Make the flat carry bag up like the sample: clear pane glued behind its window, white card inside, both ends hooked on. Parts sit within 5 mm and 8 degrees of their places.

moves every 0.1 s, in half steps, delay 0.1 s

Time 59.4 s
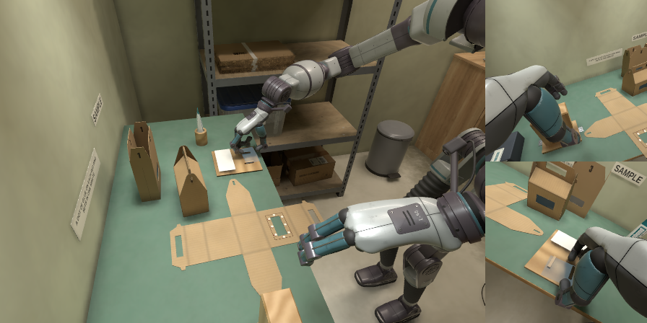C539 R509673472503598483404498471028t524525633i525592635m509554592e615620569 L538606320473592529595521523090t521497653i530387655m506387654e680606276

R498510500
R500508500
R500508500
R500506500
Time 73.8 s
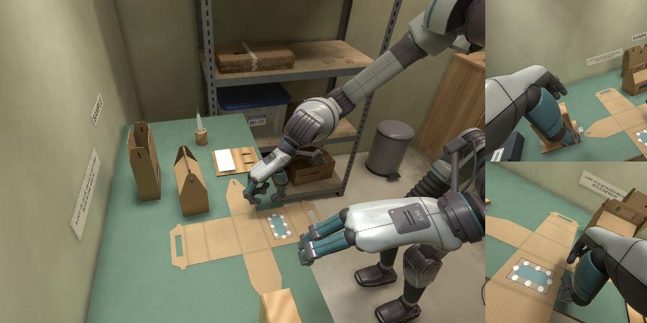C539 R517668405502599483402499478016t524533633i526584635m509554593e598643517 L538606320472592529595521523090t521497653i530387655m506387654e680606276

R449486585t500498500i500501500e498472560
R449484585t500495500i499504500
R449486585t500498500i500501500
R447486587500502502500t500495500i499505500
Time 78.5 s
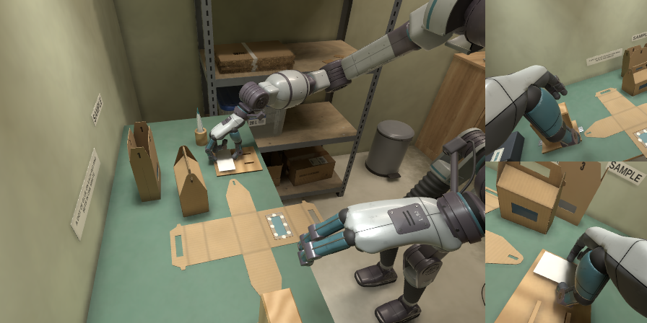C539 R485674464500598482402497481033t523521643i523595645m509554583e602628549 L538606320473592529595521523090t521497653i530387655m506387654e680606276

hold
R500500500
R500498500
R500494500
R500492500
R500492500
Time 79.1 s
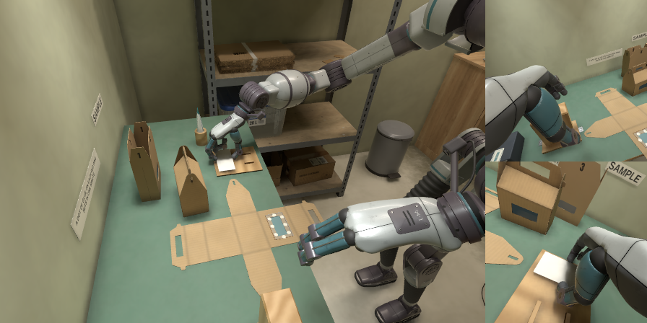C539 R485673464500598482402496481032t523522643i523594645m509555581e602628549 L538606320473592529595521523090t521497653i530387655m506387654e680606276

R500492500t500501499
R500490500t501499495i501502495m500499512
Rt501501492i501500492
Rt501501492i501500492m500500510
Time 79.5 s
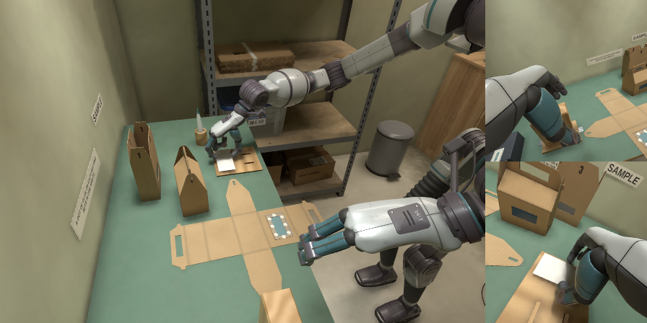C539 R485671464500598482402496481030t523523641i523593643m509554583e601627550 L538606320473592529595521523090t521497653i530387655m506387654e680606276

Rt500502496i500499497
R500500500t500501500i500498500m500501499
Rt499496505i499503505m500501500
Rt499494508i499504507
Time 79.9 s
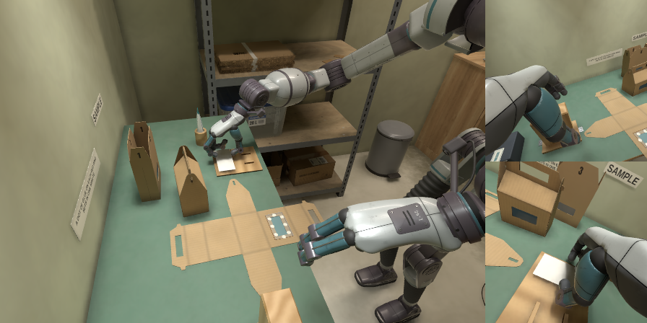C539 R485671464500598482402496481028t524524634i524593637m509554593e601627550 L538606320473592529595521523090t521497653i530387655m506387654e680606276

R498498500t499496504i499503503m500500501
Rt499496507i499504506
Rt496497506i498504506
R500500500t498498505
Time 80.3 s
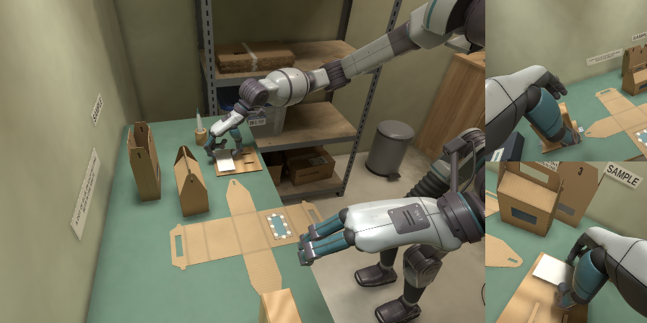C539 R485670464500598482402496481036t522519641i523597643m509555593e601627550 L538606320473592529595521523090t521497653i530387655m506387654e680606276

hold
Rt502501500
Rt501499500
hold
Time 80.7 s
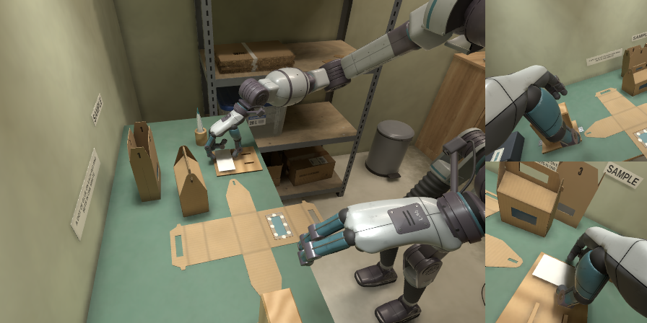C539 R485670464500598482402496481040t521517647i521601648m509555593e601627550 L538606320473592529595521523090t521497653i530387655m506387654e680606276

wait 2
R500502500
R500506500500500498500
R500508500500500496500
R500508500500500496500
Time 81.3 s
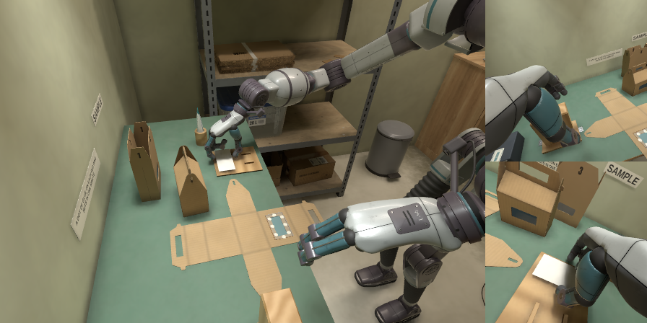C539 R485671464500598482402497481041t521516647i521601649m509555593e601627550 L538606320473592529595521523090t521497653i530387655m506387654e680606276

R500508500
R500508500
R500508500
R500508500
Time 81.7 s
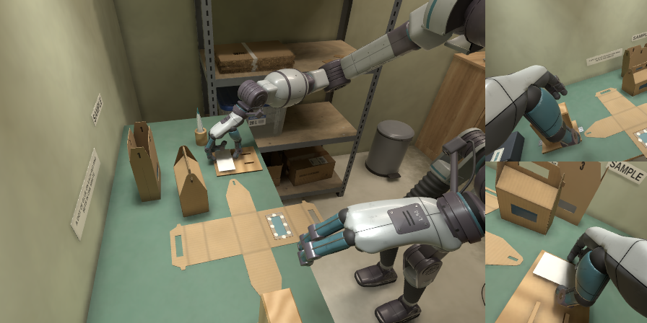C539 R485673464502598482402499481041t521516647i521601649m509555593e601628549 L538606320473592529595521523090t521497653i530387655m506387654e680606276

R500500500
Rt500499501
hold
hold
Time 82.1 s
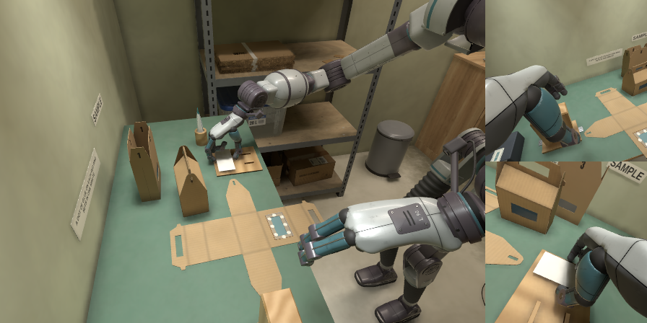C539 R485673464502598482402499481041t521516647i521601649m509555593e601628549 L538606320473592529595521523090t521497653i530387655m506387654e680606276

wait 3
R500502500
R500504500t501501497i501498497
Rt502505492i502495492
Rt502505492
Rt501505492i501496492
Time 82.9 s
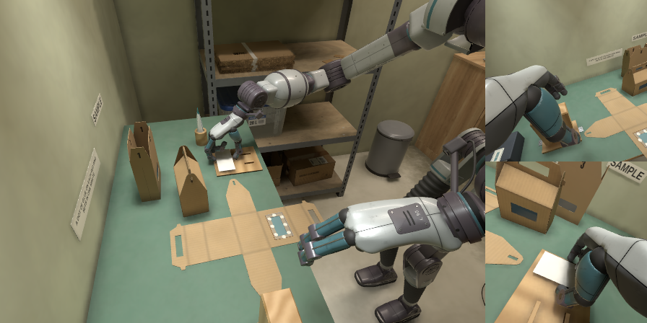C539 R485673464503598482402499481038t522517644i522598645m509555593e601628549 L538606320473592529595521523090t521497653i530387655m506387654e680606276

Rt501504492i501496493
Rt501504494i501496495
Rt500502500i500499500m500500499
Rt500500501i500500499m500499500
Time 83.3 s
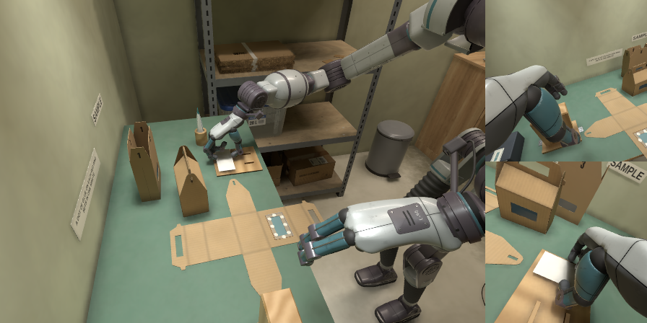C539 R485673464502598482402499481029t524524634i524592635m509555593e601628549 L538606320473592529595521523090t521497653i530387655m506387654e680606276

Rt499499502i500499499
Rt500501500i501496498m500500499
Rt500500498i500499500m500501500
Rt501501499
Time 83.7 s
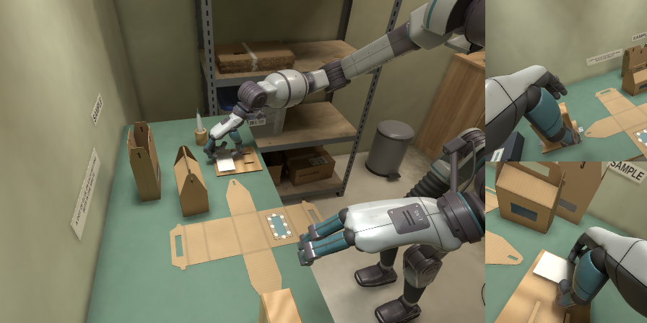C539 R485673464502598482402499481028t523524635i525590635m509554593e601628549 L538606320473592529595521523090t521497653i530387655m506387654e680606276

Rt501501498i500502500m500500501
Ri500501500
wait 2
R500484500
R500466498
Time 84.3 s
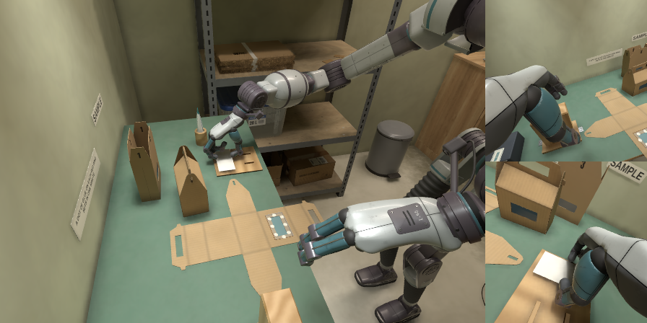C539 R485673464502598482402499481027t524525633i525591635m509555593e601628549 L538606320473592529595521523090t521497653i530387655m506387654e680606276

R500458500
R502464500
R500478500
R500492500
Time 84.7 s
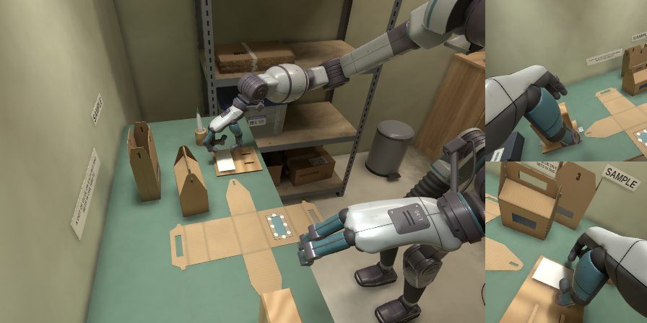C539 R485665464502598482402498481027t524525633i525591635m509555593e600626550 L538606320473592529595521523090t521497653i530387655m506387654e680606276

hold
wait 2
Rt500498505i499504507
Rt500489515i497516516
Rt502474520i497530518
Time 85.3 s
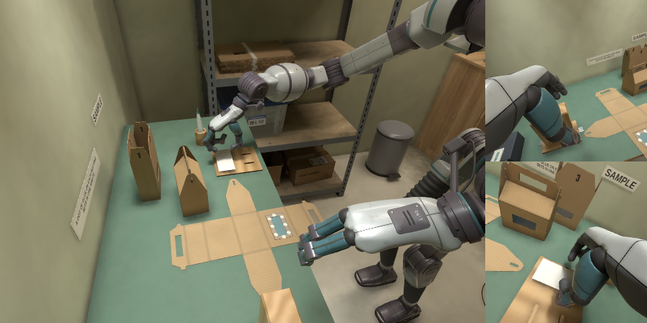C539 R485665464502598482402499481029t524524636i524594639m509555593e599625550 L538606320473592529595521523090t521497653i530387655m506387654e680606276

Rt498467514i498532510
Rt499475505i500521502
Rt496486499
Rt498494498
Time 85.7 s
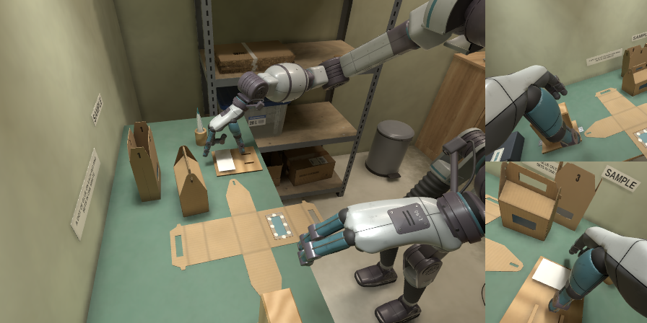C539 R485665464502598482402499481080t524491653i521629653m509555593e599625550 L538606320473592529595521523090t521497653i530387655m506387654e680606276

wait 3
Rt500501501i499500500
Ri499500500
Rt500503501i500499500
R498502500t500506502i501496501m500500498
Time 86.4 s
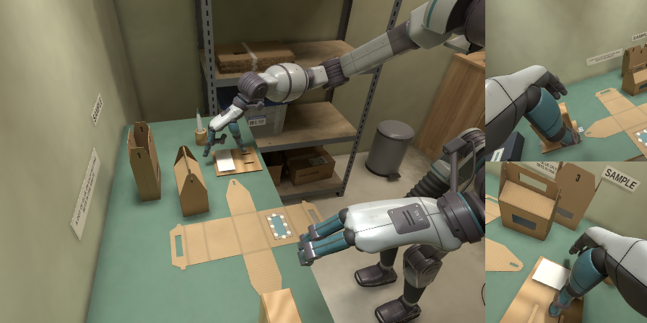C539 R485665464502598482402499481083t522487652i521627653m509555593e599625550 L538606320473592529595521523090t521497653i530387655m506387654e680606276

Rt500503501i501499500m500500499
R500502500t500504501i500497501m500499500
R500502500t500503500i500495501m500500501
R500504500i500494501
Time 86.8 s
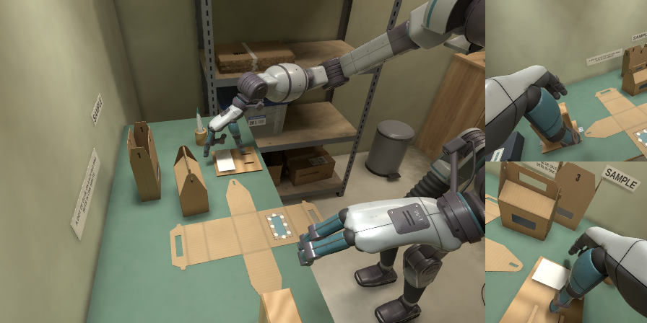C539 R485665464502598482402499481077t522492654i522625654m509554592e599626550 L538606320473592529595521523090t521497653i530387655m506387654e680606276

Rt500503499i500495500
R500502500t500503500i500496500
R500502500502500500500t500504500i500496500
Rt500505500i500496500
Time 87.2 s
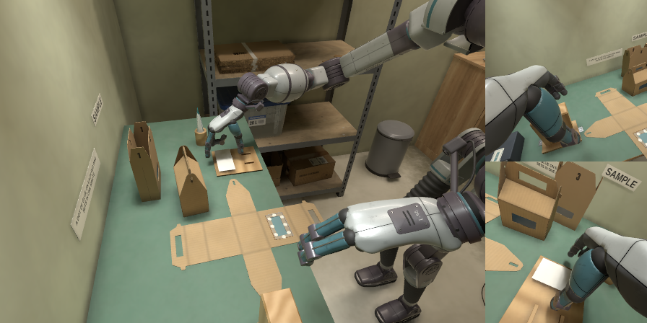C539 R484666464502598482402499481069t522497653i522618655m509555593e599626550 L538606320473592529595521523090t521497653i530387655m506387654e680606276

R500502500t500507500i500496500
R500502500t499503500i499496500
R500504500t499504500i499496500
Rt500503500i500496500
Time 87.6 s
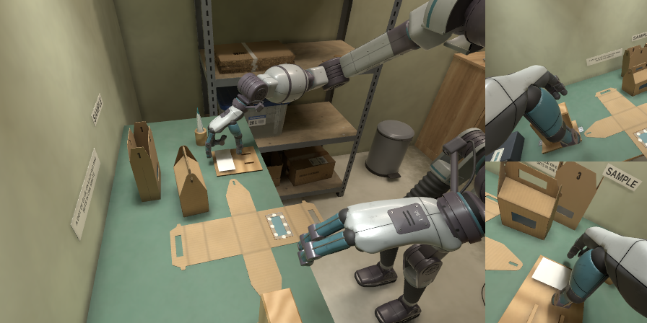C539 R485666464502599483402499481060t522503654i522613655m509555593e599626550 L538606320473592529595521523090t521497653i530387655m506387654e680606276

R500502500t500507500i500497500
R500502500t500503500i500497500
Rt500503500i500497500
R500502500t500503500i500497500
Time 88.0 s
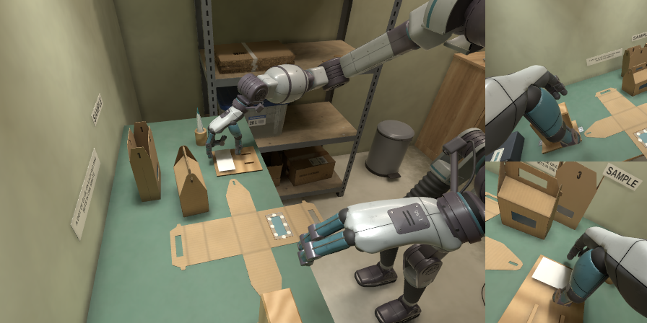C539 R484667464502599483402499481053t521508654i521608655m509555593e599626549 L538606320473592529595521523090t521497653i530387655m506387654e680606276

Ri500497500
Rt500503500i500496500
Rt500503500
Rt500503500i500497500
Rm500500499
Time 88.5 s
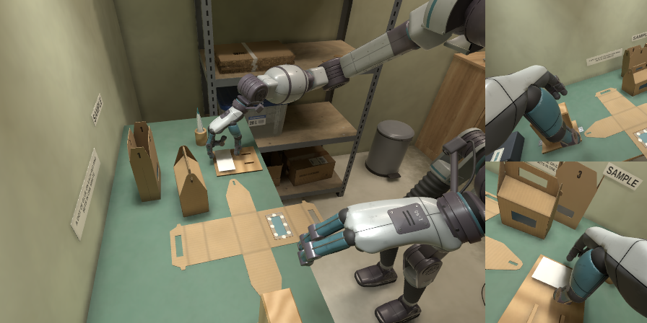C539 R484667464502599483402499481046t521512654i521603655m509555593e599626549 L538606320473592529595521523090t521497653i530387655m506387654e680606276

Rt500505500i500495500m500500496
Rt500501500i500499500m500499500
Rt500503500i500497500m500500501
Rt500499500i500502500
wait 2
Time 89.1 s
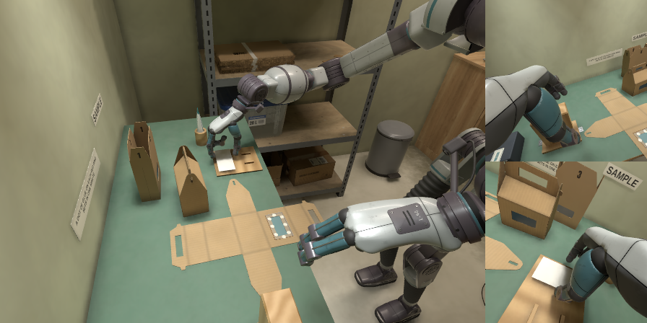C539 R485667464502599483402499481041t521515654i521600655m509554593e599626549 L538606320473592529595521523090t521497653i530387655m506387654e680606276

R500502500
R500506500500500498500
R500510498
R500512498500500498500
R500512498
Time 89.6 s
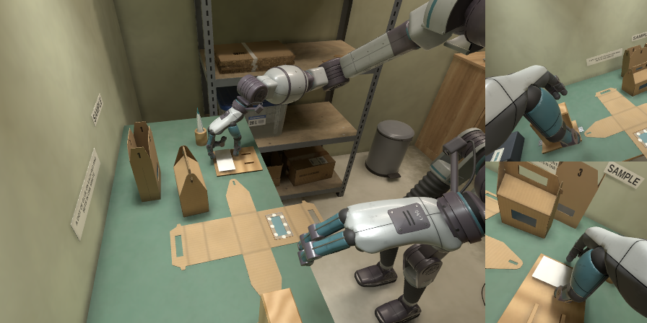C539 R485668464503599483402500481043t521515654i521601655m509554593e599626549 L538606320473592529595521523090t521497653i530387655m506387654e680606276

R500510500500500498500
R500510500
R498508500
R500508500
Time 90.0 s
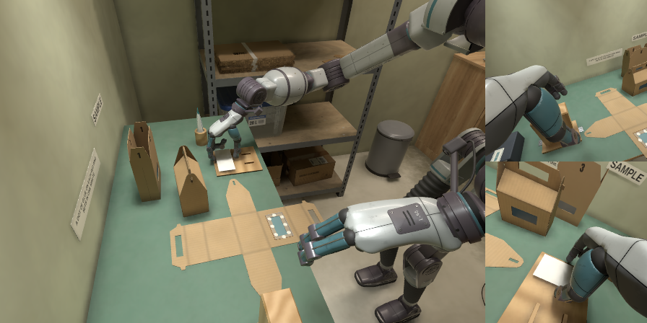C539 R485670464504599483402501481043t521515654i521601655m509554593e599627548 L538606320473592529595521523090t521497653i530387655m506387654e680606276

R500506500
R500506500
R500506500
R500508500
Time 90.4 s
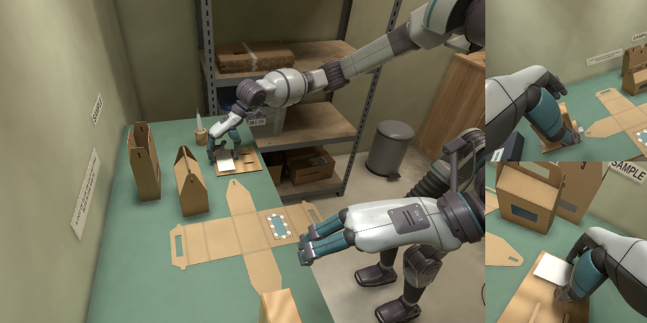C539 R485672464504599483402501481043t521515654i521601655m509554593e599627548 L538606320473592529595521523090t521497653i530387655m506387654e680606276

R500500500
hold
hold
hold
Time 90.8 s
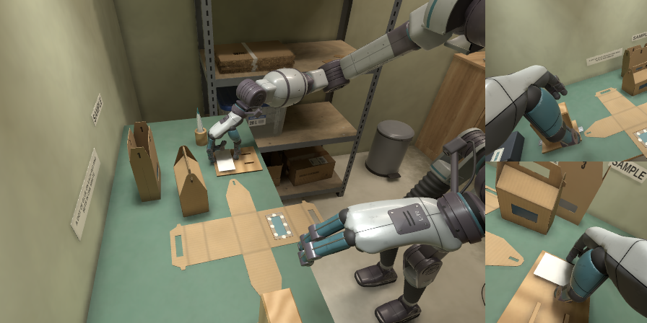C539 R485672464505599484402501481043t521514653i521601655m509554593e599627548 L538606320473592529595521523090t521497653i530387655m506387654e680606276

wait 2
Rt500503500i500497500
Rt500505500i500495500
hold
Rt500504500i500495500
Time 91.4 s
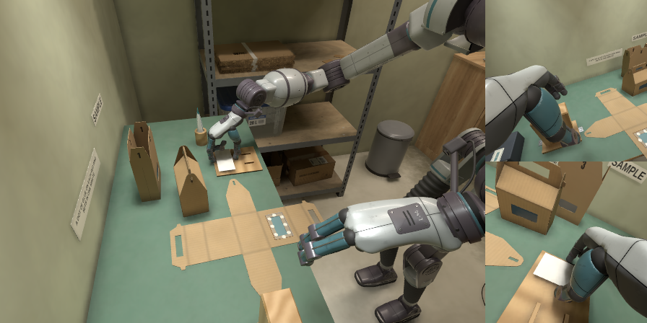C539 R485672464504599483402501481040t522516654i521599655m509554593e599627548 L538606320473592529595521523090t521497653i530387655m506387654e680606276

R500500500t500504500
Rt500502499i500497499
Rt500505499i501494499m500500496
hold
Rt501506500i501494500m500500496
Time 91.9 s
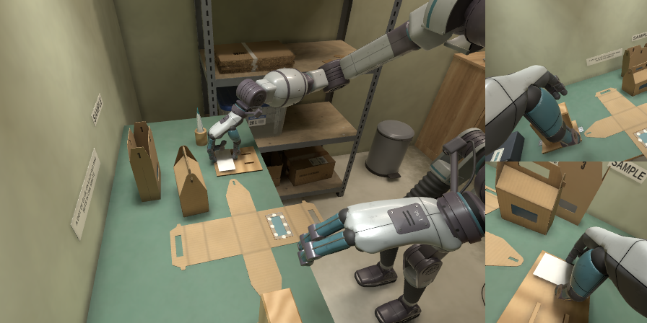C539 R485672464504599483402501481036t521519653i521595654m509555592e599627548 L538606320473592529595521523090t521497653i530387655m506387654e680606276

Rm500500496
Rt500506500m500500496
Rm500500496
Rm500500496
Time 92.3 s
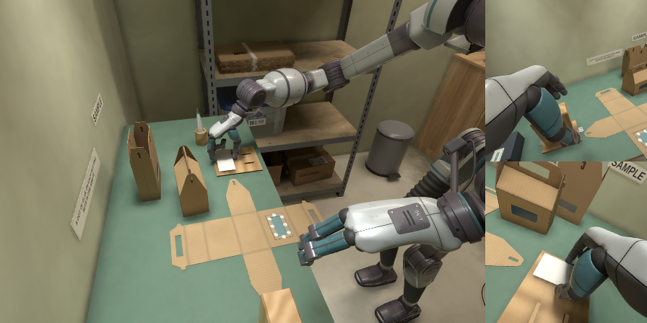C539 R485672464504599483402501481035t522519653i522594655m509555586e599627548 L538606320473592529595521523090t521497653i530387655m506387654e680606276

hold
Rm500501497
hold
hold
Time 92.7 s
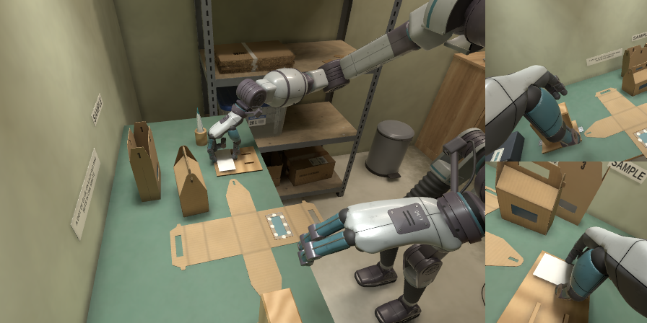C539 R485672464504599483402501481035t521519653i522595655m509556581e599627548 L538606320473592529595521523090t521497653i530387655m506387654e680606276

R500498500
R500496500
R500494500
R500494500i500495499m500499501
R500492500i500497500m500499502
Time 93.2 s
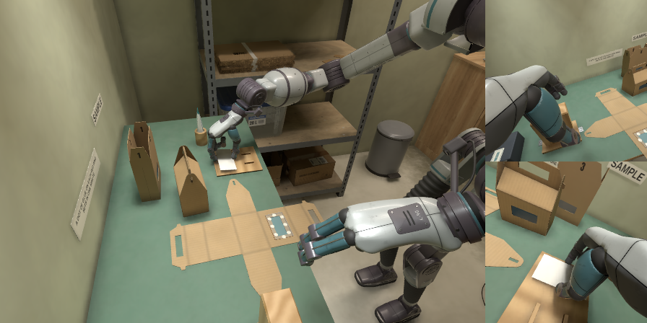C539 R485671464504599483402501481030t522523653i522591655m509556581e599627548 L538606320473592529595521523090t521497653i530387655m506387654e680606276

R500488500m500499503
R500488500i500499500m500500504
R500488500m500500504
Rm500500504
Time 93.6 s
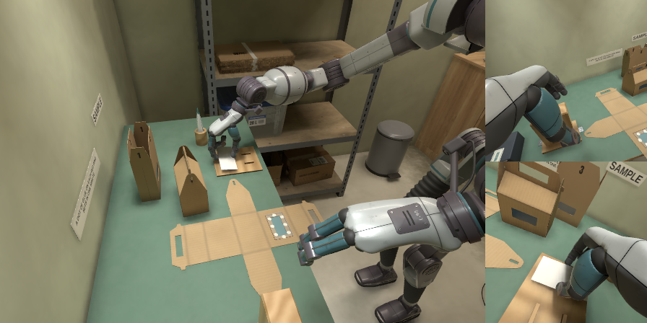C539 R485669464504599483402501481027t521524653i522589655m509555584e599627548 L538606320473592529595521523090t521497653i530387655m506387654e680606276

Rm500500504
hold
Rm500500502
Rm500500502
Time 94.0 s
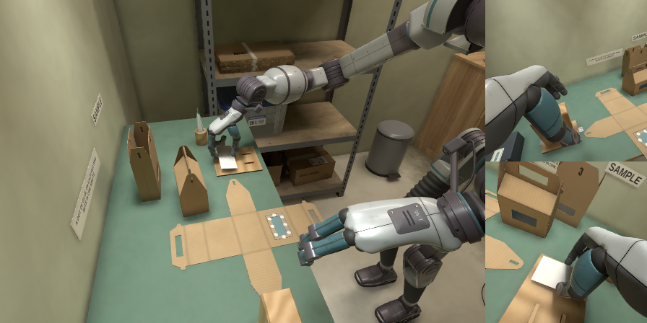C539 R485668464504599483402501481027t521524653i522589654m509554589e599626548 L538606320473592529595521523090t521497653i530387655m506387654e680606276

R496504500501500494500
R492508499501500490500
R488510497503500488500
R490510497503500488500
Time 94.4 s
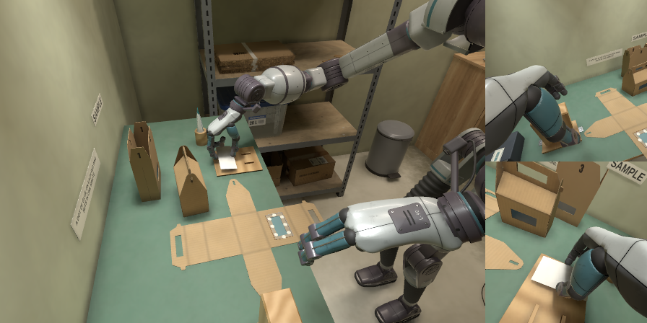C539 R484669464508598484402505481027t521524653i522589654m509554591e597626547 L538606320473592529595521523090t521497653i530387655m506387654e680606276

R492506499503500490500m500500501
R494508499503500492500
R496506500501500494500
R498506500
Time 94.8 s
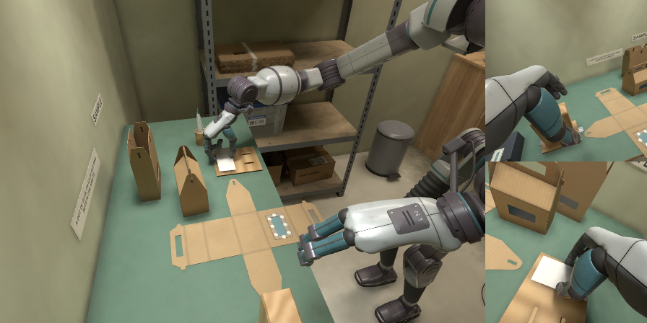C539 R482671463516598486403513481027t521524653i522589654m509554591e592625543 L538606320473592529595521523090t521497653i530387655m506387654e680606276

Rt500501500i500499500
Rt500499500i500501500
hold
Rt500498500i500502500
